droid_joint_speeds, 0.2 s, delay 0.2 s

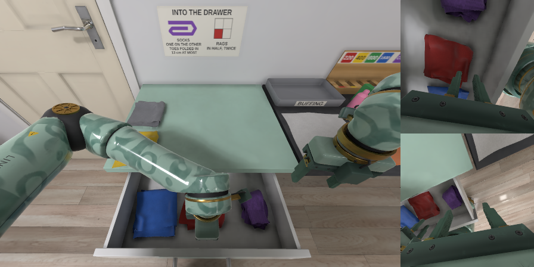R joints 143 67 -123 141 -110 96 -130, 380 -264 859, 0 0 -100, -18 -98 0, 69. L joints 97 7 -104 122 -138 99 -3, 325 -15 722, 0 -1 -100, -100 0 0, 27. Torso joints 165. Base. Head 0 49. Camera 228 0 1192, 66 0 -75, 0 -100 0

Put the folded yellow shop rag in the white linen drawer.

[0.00, 0.00, 0.00, 0.00, 0.00, 0.00, 0.00, 0.37, 0.00, 0.00, 0.00, 0.00, 0.00, 0.00, 0.00, 0.76, 0.000, 0.000, 0.000, 0.00, 0.00, 0.00]
